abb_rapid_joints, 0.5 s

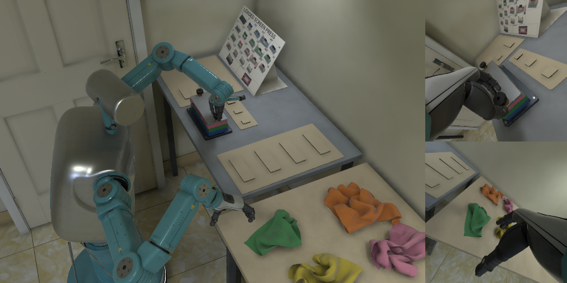R joints 126 84 -78 123 86 -87 39, 474 -371 193, 0 0 -100, 100 0 0, 96, tips 15 -12 123, 21 106 124, 4 106 125. L joints 137 23 -123 88 103 -106 151, 556 246 112, 0 0 -100, 15 -99 0, 40, tips 15 -19 124, 24 -74 125, 7 -74 126. Torso joints 159. Base. Camera 273 -1202 1318, 13 72 -68, 98 -20 -2
T_ROB_R: MoveAbsJ [126.1,83.8,-78.0,122.8,85.9,-87.0,38.8], vmax, fine, tool0;
T_ROB_R: g_MoveTo 96.0;
T_ROB_R: Set_thumb [15.0,-12.0,123.1];
T_ROB_R: Set_index [21.2,105.6,124.3];
T_ROB_R: Set_middle [4.0,106.3,125.3];
T_ROB_L: MoveAbsJ [137.4,23.3,-123.4,88.3,102.6,-106.4,150.6], vmax, fine, tool0;
T_ROB_L: g_MoveTo 39.9;
T_ROB_L: Set_thumb [15.1,-19.3,124.3];
T_ROB_L: Set_index [24.1,-74.3,125.0];
T_ROB_L: Set_middle [6.6,-74.2,125.5];
Set_torso [158.6];
Set_base [0.0,0.0,0.0];

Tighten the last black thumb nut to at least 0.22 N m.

T_ROB_R: MoveAbsJ [126.1,83.8,-78.0,122.7,86.0,-87.0,38.7], vmax, fine, tool0;
T_ROB_L: MoveAbsJ [137.4,23.3,-123.4,88.1,102.8,-106.3,150.6], vmax, fine, tool0;
T_ROB_L: g_MoveTo 26.3;
T_ROB_L: Set_thumb [15.1,-26.1,124.3];
T_ROB_L: Set_index [24.1,-67.8,125.5];
T_ROB_L: Set_middle [6.6,-67.4,125.5];
Set_base [0.1,0.2,0.0];
